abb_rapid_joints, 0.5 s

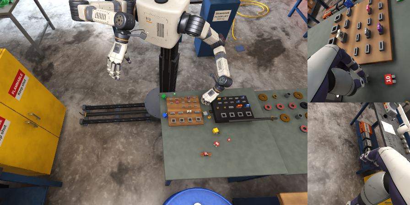R joints 113 18 -85 100 -103 94 -98, 521 19 1380, 0 0 -100, 100 0 0, 96, tips 15 -12 123, 21 106 124, 4 106 125, -13 107 122, -28 104 102. L joints -46 21 40 109 77 -65 -71, 210 445 907, 1 0 -100, -84 54 -1, 0, tips 15 -41 124, 18 -56 126, 7 -44 69, -10 -40 61, -21 -39 55. Torso joints 892. Base. Camera 943 439 2019, -43 -26 -86, -46 89 -4
T_ROB_R: MoveAbsJ [113.0,17.8,-84.5,100.5,-102.9,93.5,-98.3], vmax, fine, tool0;
T_ROB_R: g_MoveTo 96.0;
T_ROB_R: Set_thumb [15.0,-12.0,123.1];
T_ROB_R: Set_index [21.1,105.6,124.2];
T_ROB_R: Set_middle [4.0,106.3,125.3];
T_ROB_R: Set_ring [-12.5,106.7,121.6];
T_ROB_R: Set_little [-28.1,104.4,102.2];
T_ROB_L: MoveAbsJ [-45.9,20.9,40.5,109.3,76.9,-65.5,-70.9], vmax, fine, tool0;
T_ROB_L: g_MoveTo 0.0;
T_ROB_L: Set_thumb [14.6,-40.9,123.9];
T_ROB_L: Set_index [18.0,-56.4,125.8];
T_ROB_L: Set_middle [6.6,-43.9,69.2];
T_ROB_L: Set_ring [-9.5,-39.9,61.3];
T_ROB_L: Set_little [-20.6,-39.4,55.2];
Set_torso [892.1];
Set_base [0.0,0.0,0.0];

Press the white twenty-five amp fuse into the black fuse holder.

T_ROB_L: MoveAbsJ [-47.0,21.5,42.0,111.8,77.5,-66.6,-68.8], vmax, fine, tool0;
T_ROB_L: Set_thumb [16.9,-54.7,118.5];
T_ROB_L: Set_index [19.2,-41.2,119.7];
T_ROB_L: Set_middle [6.6,-43.9,64.9];
T_ROB_L: Set_ring [-9.5,-40.8,57.1];
T_ROB_L: Set_little [-21.0,-40.4,52.5];
Set_base [0.1,-0.1,0.0];
